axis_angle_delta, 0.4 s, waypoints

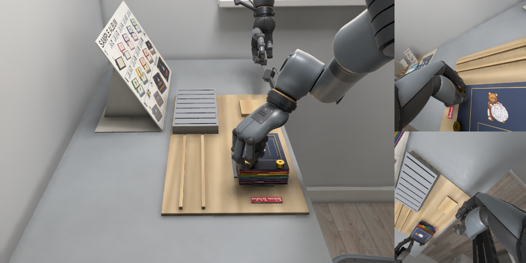R 489 -329 150, -9 96 -26, 2 -26 -97, 15, tips 17 31 124, 25 63 125, 6 62 125, -13 40 66. L 523 105 71, 1 -1 -100, -79 -62 0, 12, tips 17 -31 124, 25 -59 125, 6 -60 124, -13 -40 66. Base. Camera 551 816 582, 10 -84 -53, -99 -11 -1

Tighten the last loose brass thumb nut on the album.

right position: 0.0 0.0 0.0; gripper: 1.6; thumb: 0.0 0.0 0.0; index: 0.0 0.0 0.0; middle: 0.0 0.0 0.0; ring: 0.0 0.0 0.0
left position: -0.1 -0.1 0.0; rotation: 0.01 0.02 -1.00 5.1; gripper: 0.0; thumb: 0.1 -1.1 -0.3; index: 0.0 0.3 -0.2; middle: 0.0 0.4 -0.1; ring: 0.0 0.0 -0.4
base: 0.0 0.0 0.0
